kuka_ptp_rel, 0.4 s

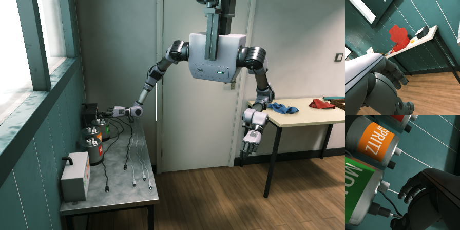R joints -45 45 66 -93 -62 94, 176 -712 191, 12 -99 -8, 97 10 20, 39, tips 15 20 124, 23 74 125, 5 74 125, -11 40 66, -27 37 60. L joints -46 11 134 5 -32 0, 290 283 201, 32 -1 -95, -94 14 -32, 34, tips 15 -23 124, 23 -72 125, 5 -72 125, -11 -40 66, -27 -38 60. Torso joints 610. Base. Camera 1453 437 878, -83 -41 -38, -45 89 3

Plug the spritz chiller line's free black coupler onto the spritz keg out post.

R: PTP_REL {A1 0.14, A2 -0.09, A3 0.06, A4 -0.04, A5 0.06, A6 -0.12}
L: PTP_REL {A1 0.12, A2 0.24, A3 -0.06, A4 -0.11, A5 -0.01, A6 0.30}
L: GRIP(34.3)
SET_base({forward 51.5, left 20.0, turn_left -0.11})
